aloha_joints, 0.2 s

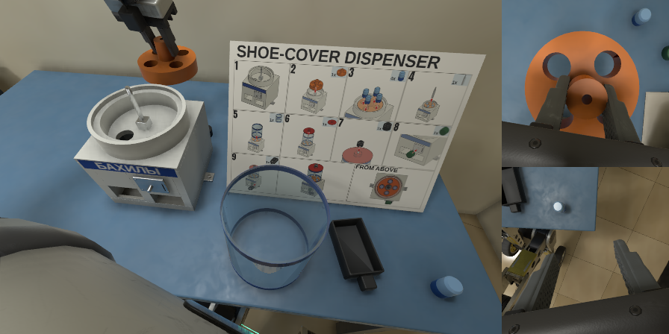R joints 133 95 -91 131 -66 108 11, 275 -338 293, 22 14 -97, 53 -85 0, 60. L joints 123 67 -121 91 -87 73 27, 510 419 207, 33 4 -94, 10 -99 -1, 34. Torso joints 301. Base. Head 24 52. Camera 109 31 447, 56 25 -79, 41 -91 0
[2.154, 1.174, -2.111, 1.580, -1.513, 1.278, 0.473, 0.31, 2.314, 1.653, -1.587, 2.284, -1.145, 1.881, 0.189, 0.54, 0.301, 0.000, 0.000, 0.000, 0.419, 0.907]

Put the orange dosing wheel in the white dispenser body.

[2.267, 1.199, -2.071, 1.671, -1.525, 1.450, 0.669, 0.22, 2.315, 1.655, -1.586, 2.284, -1.145, 1.881, 0.189, 0.54, 0.301, 0.000, 0.000, 0.000, 0.419, 0.906]
